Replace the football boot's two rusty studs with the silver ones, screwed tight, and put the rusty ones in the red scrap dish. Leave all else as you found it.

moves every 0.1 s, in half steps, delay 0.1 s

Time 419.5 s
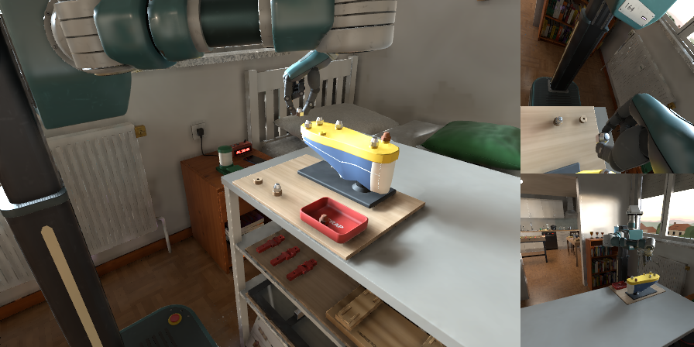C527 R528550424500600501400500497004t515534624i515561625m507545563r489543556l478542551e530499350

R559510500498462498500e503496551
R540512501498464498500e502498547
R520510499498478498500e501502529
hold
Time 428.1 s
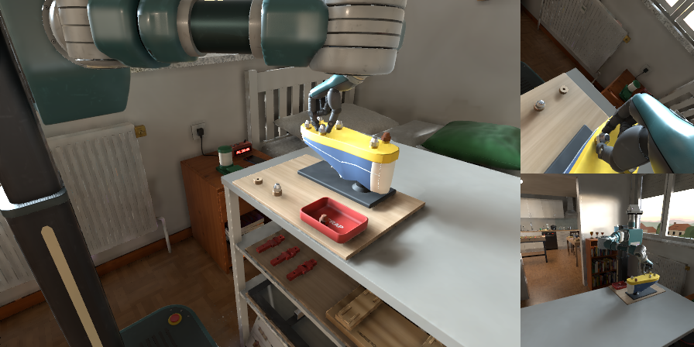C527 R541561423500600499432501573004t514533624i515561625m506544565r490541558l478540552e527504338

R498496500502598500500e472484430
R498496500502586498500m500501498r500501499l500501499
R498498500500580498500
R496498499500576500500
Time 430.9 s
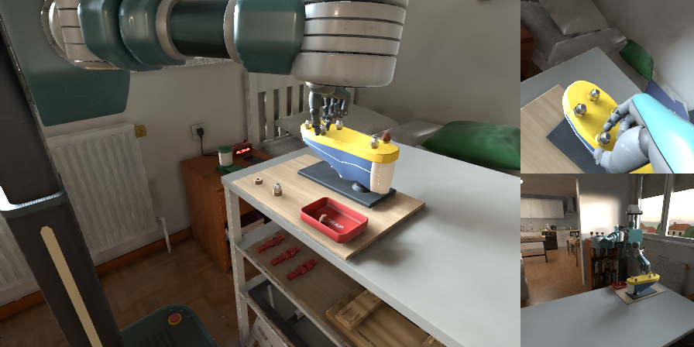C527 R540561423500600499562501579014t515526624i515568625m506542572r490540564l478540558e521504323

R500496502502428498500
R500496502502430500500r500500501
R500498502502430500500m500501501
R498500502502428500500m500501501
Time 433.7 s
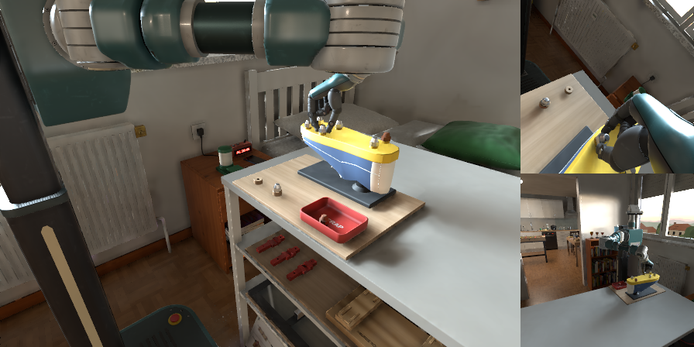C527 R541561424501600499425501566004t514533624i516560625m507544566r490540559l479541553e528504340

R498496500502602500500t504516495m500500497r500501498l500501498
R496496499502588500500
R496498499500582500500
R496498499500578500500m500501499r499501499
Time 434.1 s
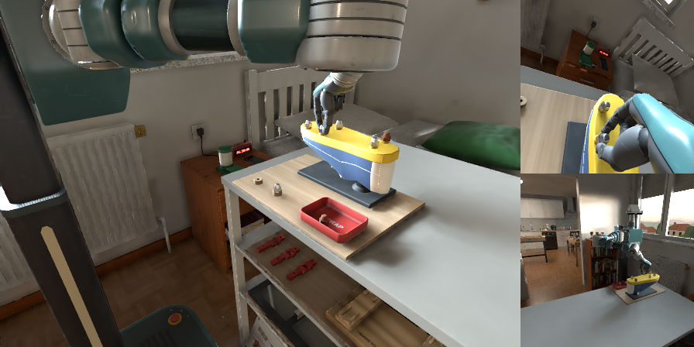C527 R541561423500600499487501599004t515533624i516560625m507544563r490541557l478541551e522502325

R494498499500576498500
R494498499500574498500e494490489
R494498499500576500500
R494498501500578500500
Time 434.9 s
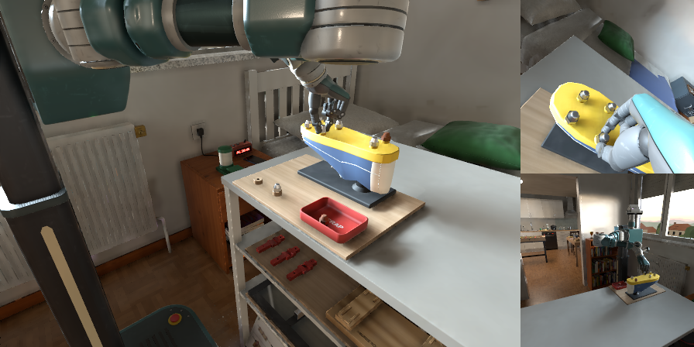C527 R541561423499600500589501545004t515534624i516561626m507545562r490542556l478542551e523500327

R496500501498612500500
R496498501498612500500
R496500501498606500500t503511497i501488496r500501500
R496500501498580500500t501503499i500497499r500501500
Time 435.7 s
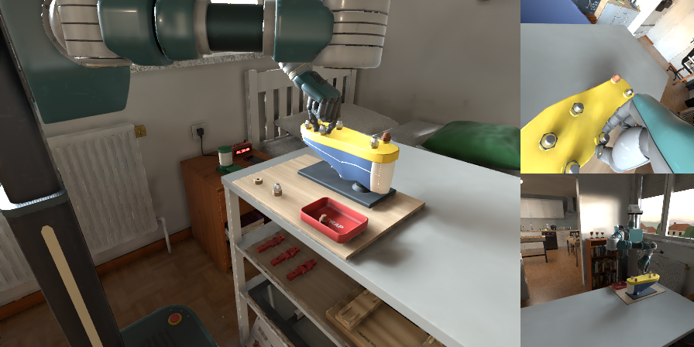C527 R540561423500600500584500445007t515532624i516563626m507545562r490542556l478542551e531505357

R498500500500404500500t500494500i500506500m500500502r500500502l500499501
R496498499500392500500m500499506r500500504
R496496501502390500500i499503500m500500507r500499503l500498505
R498498502502392498500m500500506r500499506l500499504
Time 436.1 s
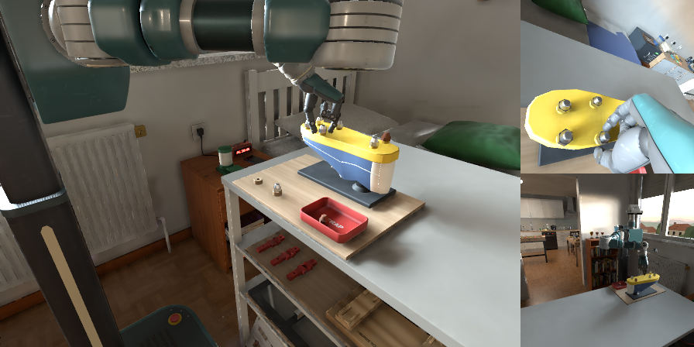C527 R540561423499600499599501512015t515526624i516568626m507544566r490541559l478541552e528504341

R498498502502394498500m499500506
R498496502504406501500m499499504r500500504l501500502
R500496502504418501500m500499503r500500502
R500498502502422500500r500500502l501500502
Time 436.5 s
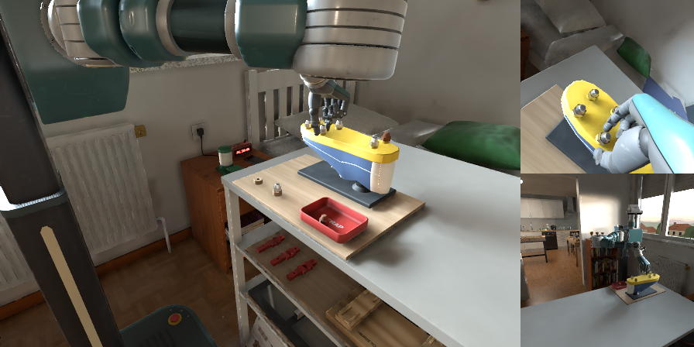C527 R540561423500600499565501576015t515526624i515568626m506543573r490540564l478540557e522503323

R500498502502426500500m500500501l500500502
R500498502502430500500
R500498500502432498500l500500501
R500498502502430498500
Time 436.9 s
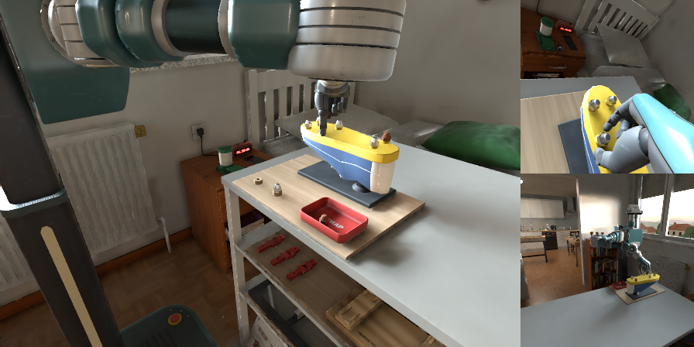C527 R541562423500600499515501599015t515526624i515568626m506543574r490540566l478539559e520503320

R498498502502426500500
R498498502500420500500
R496498501500406500500
R495498503500396500500e537468581
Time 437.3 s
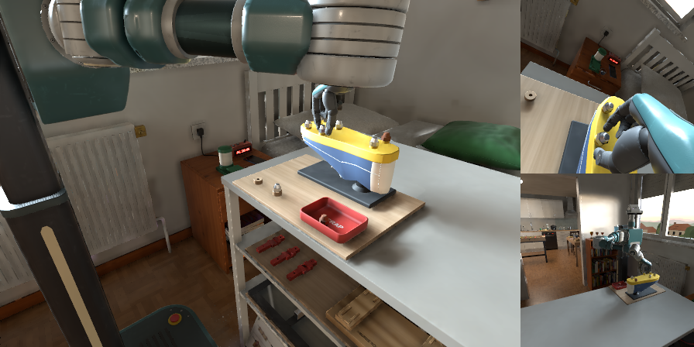C527 R541561423501600499458501591015t515526624i515568626m506543574r490540566l478539559e523505326

R495500503500392500500
R498496502500392498500
R494502499498390500500
R496500497498392500500
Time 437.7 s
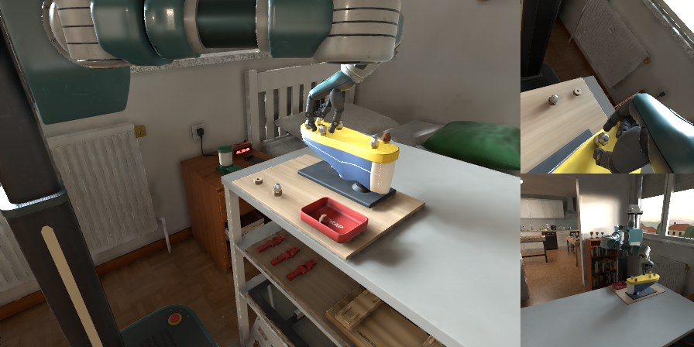C527 R540561424500600501405500533015t515525624i515568626m506543574r490540566l478539559e529502345

R496500499498392498500
R496500499498402498500t500504500i500494500
R498500500498428498500t500510500
R498500498498456500500t500510500i500493500
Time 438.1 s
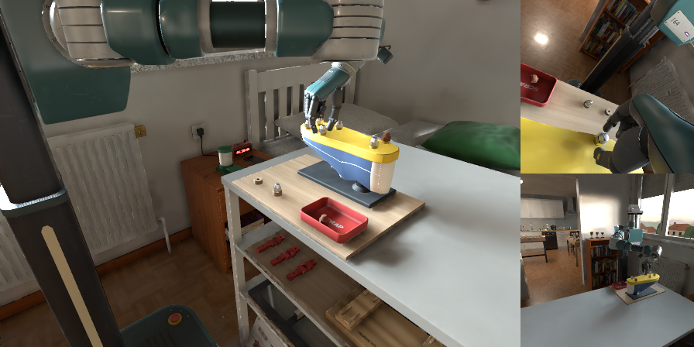C527 R540561424500600501408500460012t515527624i515566626m506543574r490540566l478539559e531504362

Rt500504500i501493500
R496498499498496498500i501496499
Rt501508497i501491497m500500498r500500498l501500499e500450514
R498500500t502516494i502486494m500500497r500500497l501500497
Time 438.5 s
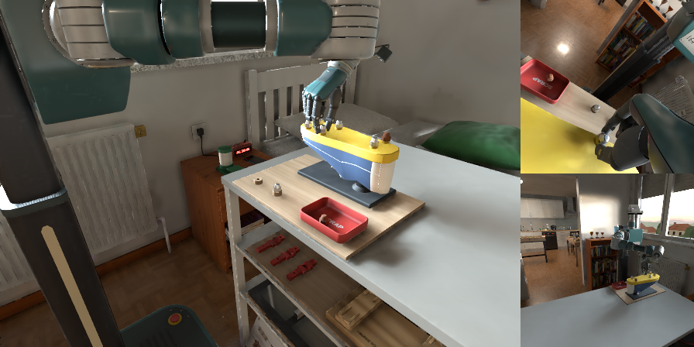C527 R540561424500600500415500448006t515531625i516561626m506543574r490540566l478539559e531504366

Rt502518494i503484494m500500497
R498498500500502500500t502518494i503483494m500500497r500500497
R498498500500538500500m500500497r500500497l500500498
R498498500500582500500m500500497l500500498e502486456
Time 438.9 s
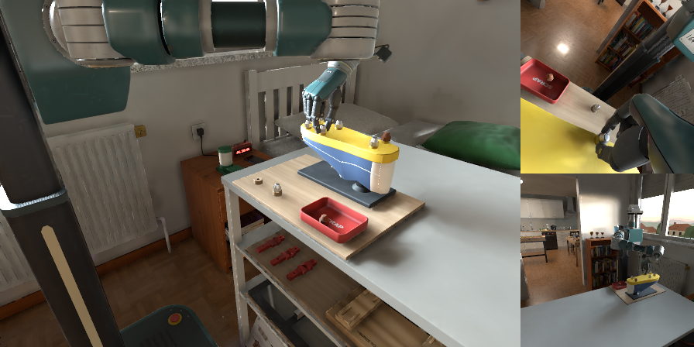C527 R540561424500600500413500451004t515533624i516560625m506544570r490540562l479540556e531504366

R498498500500604500500m500500497r500500497l500501498
R498498500500612500500
R498498500500612500500m500500497r500501497l500501498
R498498500500612500500
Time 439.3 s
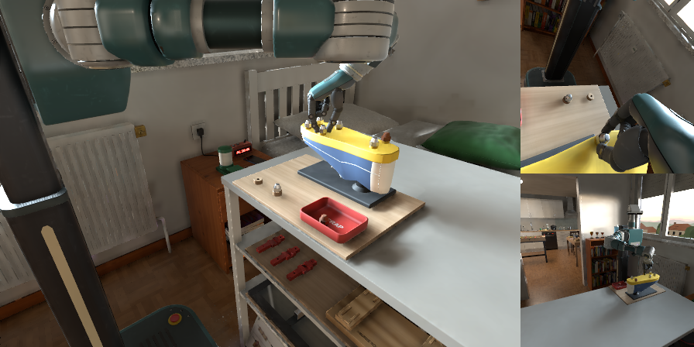C527 R540561424500600499404500527004t513533624i516560626m506544567r490540559l479540554e531503352

R498498500500612500500t505517495m500500497r500501498l500501498
R498496500502612498500e468490405
R498496500502602498500
R496498499502590500500m500501499r500501499
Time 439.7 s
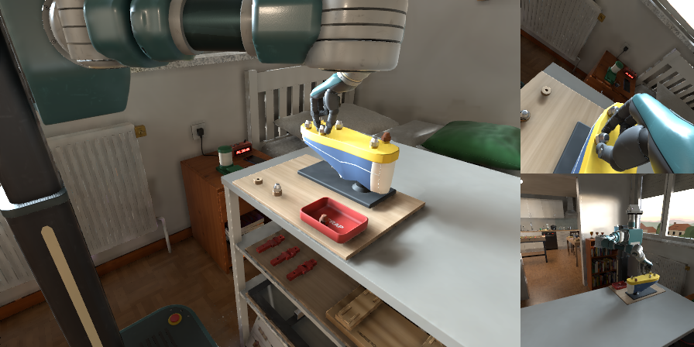C527 R541561424501600499454501589004t514533624i516560626m506544564r490541557l478542552e525503331

R496498499502584500500
R494498499500578498500e481484468
R494498499500574500500r499501499
R494498501500572500500
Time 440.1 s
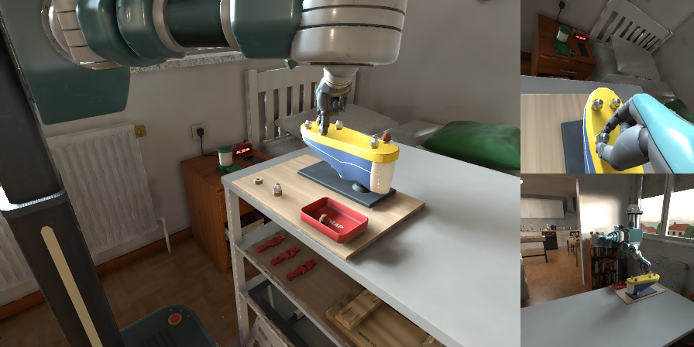C527 R541562423500600499514501599004t514534624i516561626m506545563r490542556l478542551e521500322

R494498501500572500500e501492504
R494498501500574498500
R494498501500580498500
R494498501498592500500
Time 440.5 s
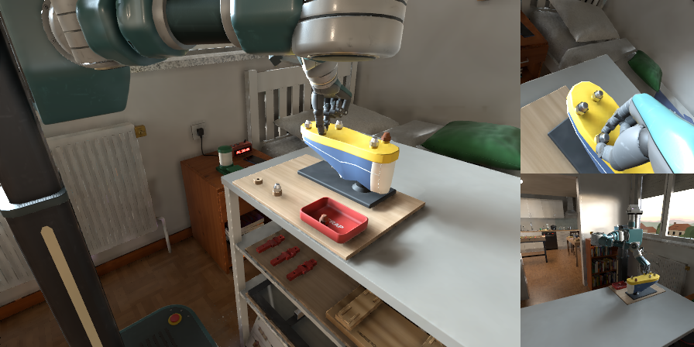C527 R541561423500600500564500577004t514534624i516561626m506545563r490543556l478542551e521498322

R494500501498602500500e534498575
R496500501498608500500
R496498501498610498500
R496500501498612500500
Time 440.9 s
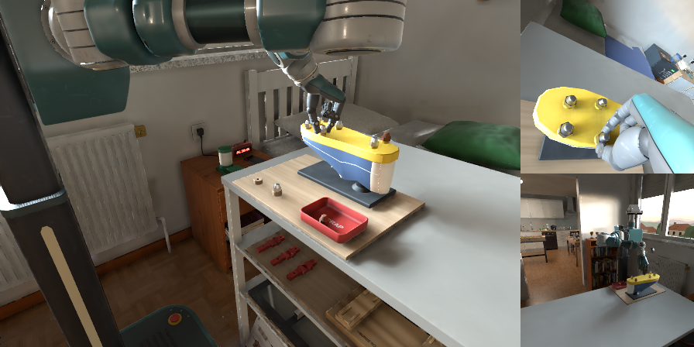C527 R541561423499600501599501511004t515533624i516560626m506545563r490543556l478542551e527499336

R496500501496606499500t503513496i502487496
R496498501496582499500t501504499i500496499
R496498501498550500500t500499500i500501500
R498500502498510500500i500501500
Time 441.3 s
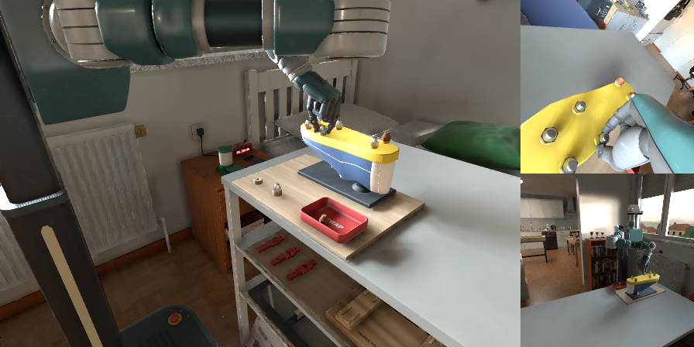C527 R540561423500600500584500446005t514533624i516561626m506545563r490543556l478542551e531502355

R498500500498472500500t501499500i500502500
R498500500500438500500t501498500i500502500
R498500500500412500500t500495500i499505500m500500502r500499501l500499501
R496498499500402498500t500493500i499505500m500499505r501497503l500498504
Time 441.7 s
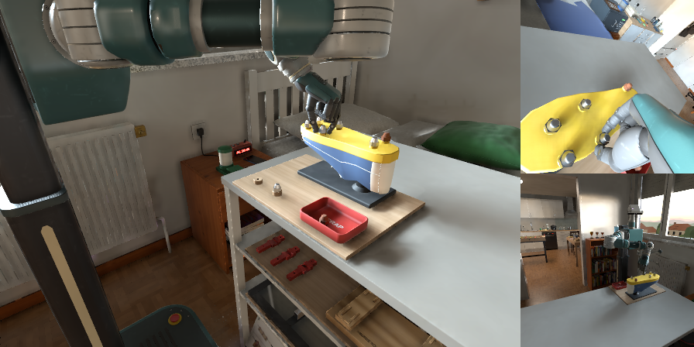C527 R541562423500600500596500472009t515530625i516564626m506545563r490543556l478542551e530502352

R496498499502400498500t500495500m500499504r500498506l500499503
R496498501502398500500t500498500m500499507r500499504l501498503
R498498502502398500500r500500503l501499504
R498498502502406500500t500501500m500500505r500500502l501499504
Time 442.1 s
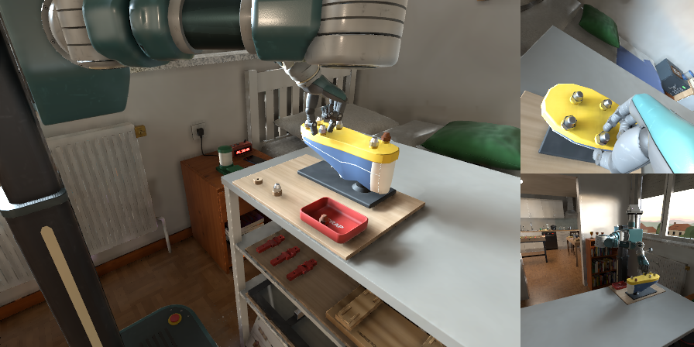C527 R541562423500600499589501545016t515525625i515568626m507543570r490540561l478539555e525502332

R498498502502412498500r500500502
R498496502502420500500m500500502r500500502
R500498502502426500500r500500502l500500501
R500498502504430501500r500500502
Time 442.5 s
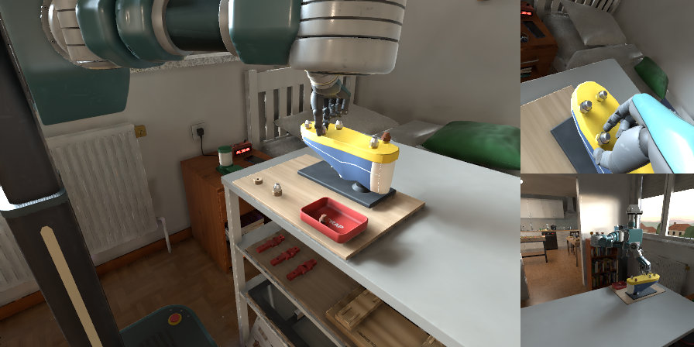C527 R541562423500600498545502589015t515525625i515568626m507543573r490540564l479539559e520502321

R500498502504432501500r500500502
R500498502502430498500
R498498502500426498500e518490527
R498498502500418500500
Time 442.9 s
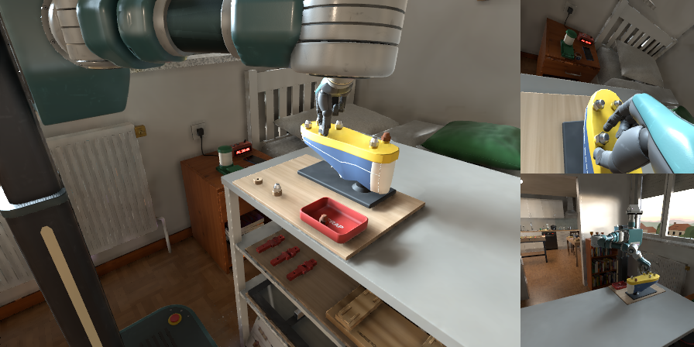C527 R541562423500600500493500600015t515525625i515568626m507543574r490540566l478539559e521502322

R498498502500410500500
R496502501500404500500
R495498503500402500500t500503500i500496500e527510576
R496498501500420500500t500506500i501492500
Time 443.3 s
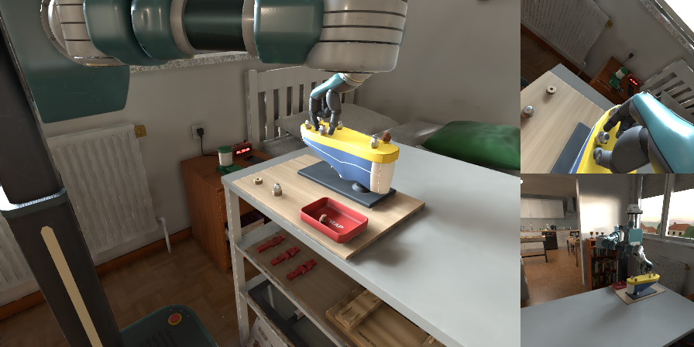C527 R541562424500600500432500573015t515526625i515568626m507543574r490540566l478539559e526503333

R496498501500446500500
R496498499498470500500t500505500i501492500
Rt500505500
Rt501505499i501493498
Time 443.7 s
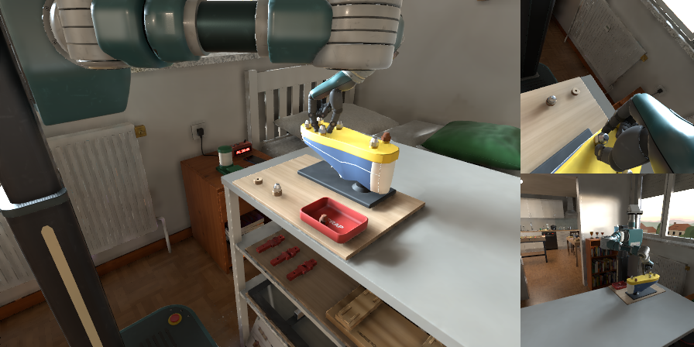C527 R541561424500600500411500545006t515531625i516561627m507543574r490540566l478539559e529504344

Rt501511496i502487495m500500498r500501498l501501498
Rt501513495i502485494m500500497r500500497
Ri502484494m500500497l501501497
R496498499500506500500t502521492i504477490m500500497r500500497
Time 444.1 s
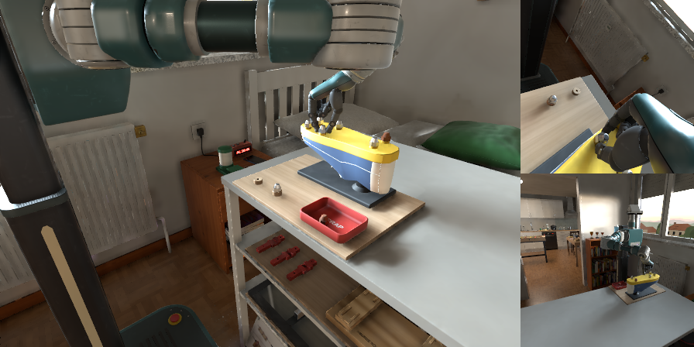C527 R541562424500600499411500545004t515532624i515560626m507543572r490540564l479540557e529504344

R498498500500520500500t504531486i507467483m500500497r500500497l500500498
R498498498500542498500t504533485i506467482m500500497r500500497l500500498e490492462
R496498497500574498500i504466481m500500497r500500497l500500498
R498498498500594500500t506532485i506466482m500500497l500501498
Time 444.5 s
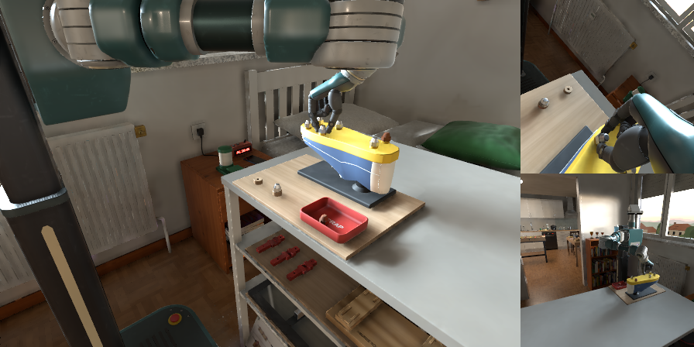C527 R541562424500600499423501564003t513533624i516559626m507543568r490540561l479540555e528503340

R498498498500598500500t507533485m500500497r500501497l500501498
R498496500500596500500e474486439
R498496500502586498500t509532485m500501498l500501498
R498496500502576498500m500501498r500501499
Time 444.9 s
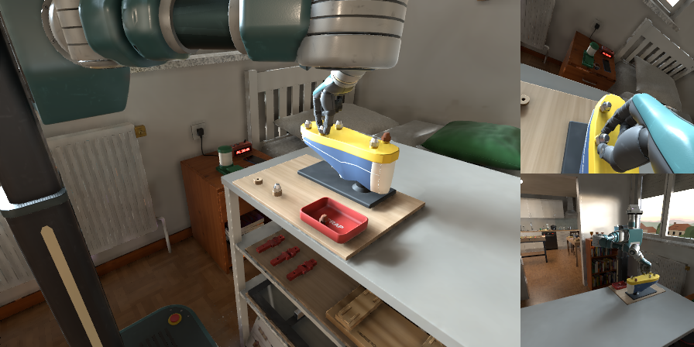C527 R541562424500600499484501599003t512533624i516559626m507543565r490541558l479541552e522501325

R496498499500574500500
R494498499500572500500
R494498499500572500500m500501499r499501499
R494498499498576500500
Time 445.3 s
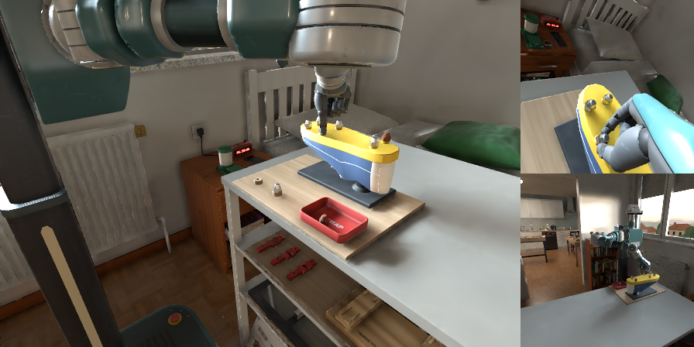C527 R541562423500600500538500593003t513534624i516559626m507545563r490542557l478542551e520500320

R494498501498584500500
R494498501500590500500
R494498499500596498500e531502566
R494498501498600500500
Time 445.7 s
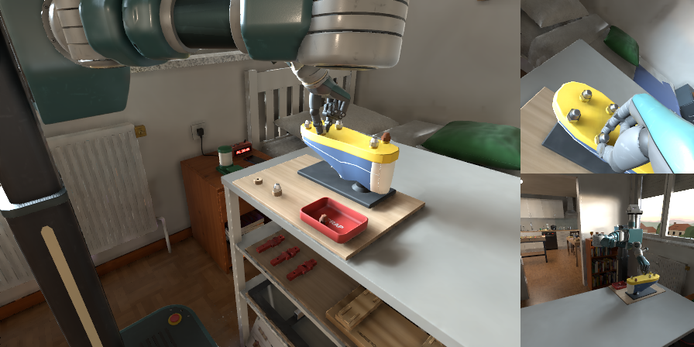C527 R541562423499600501586500552004t513534624i516559626m507545563r490542556l478542551e523501326

R496498501498594500500
R496498499496580499500t512532485r500501499e525500579
R494498497496566499500
R494498497498552500500t517532485
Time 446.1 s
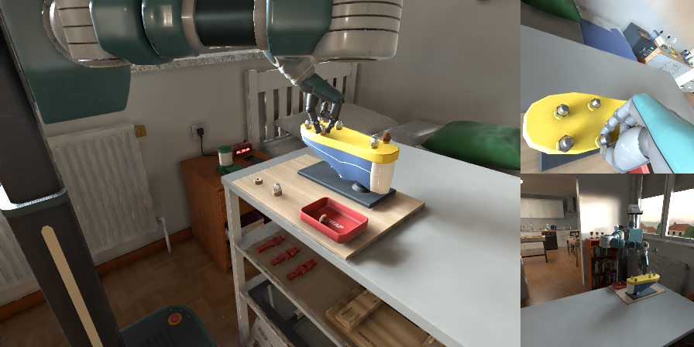C527 R541562424500600501599500490003t507534623i517558625m507545563r490543556l478542551e529501343

R494498499498536500500
R494498499498524500500t514525490i503475488
R492498499498516502500t506509498i500491497
Rt501499500i499501500
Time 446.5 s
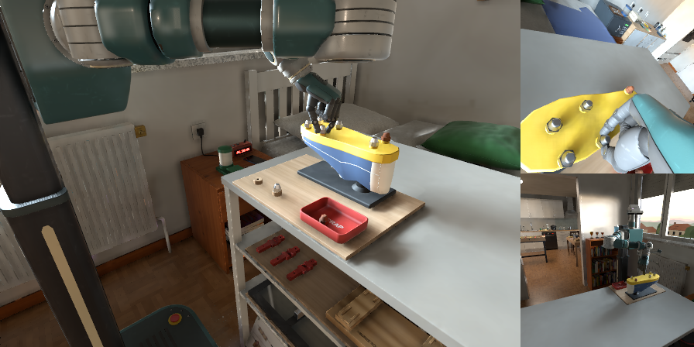C527 R541562423501600501594499466002t506534623i518558625m507545563r490543556l478542551e530502350

R494498499498504502500t501498500i499502500
Rt502498500i499502500
Rt502497500i500501499
R496500501500500500500t502495500i499504499m500499502r500499501l500499501
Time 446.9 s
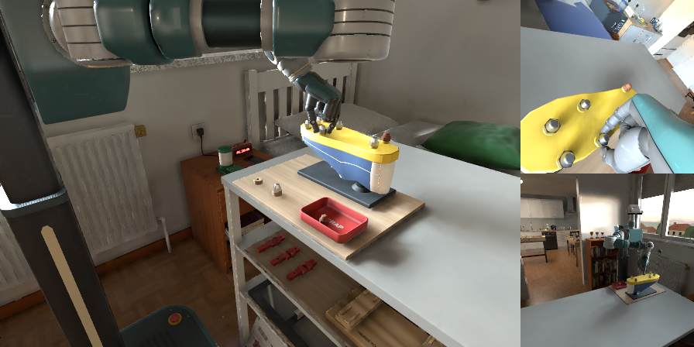C527 R541561423500600500593500464007t507532623i517562626m507545563r490543556l478542551e530502351

Rt505493501i499507499m500499505r500499502l500500503
Rt505495501i498506499m500499506r500498506l500499503
R498494500t505497501i499504500m499500506r500499504l501498506
R500468498500504500500t503497501i499502501m499500506r500497504
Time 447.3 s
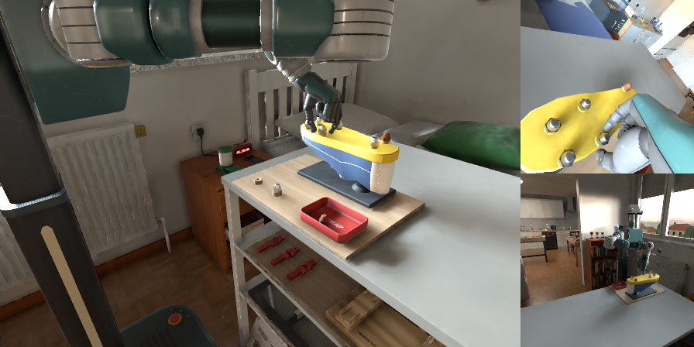C527 R540561423500600500593500464016t512526624i515569625m507544568r490541560l478541554e530503352

R509444493500510500500m500500502r500498503l500500503
R536448480500520500500t502499500m500500502r500499503l500500502e496454485
R565466465500530500500m500500502e495460481
R581484457500534498500t501500500r500500502e496486479
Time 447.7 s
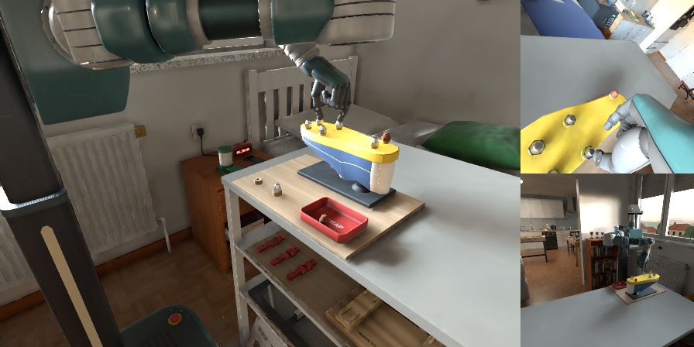C527 R546552420500600500589500454019t515523624i515571626m506544572r490539564l478540558e530497350

R583498456500534500500m500500502r500501502l501500501e497500483
R581502455500534500500
R576500458498534498500
R561500466498534498500
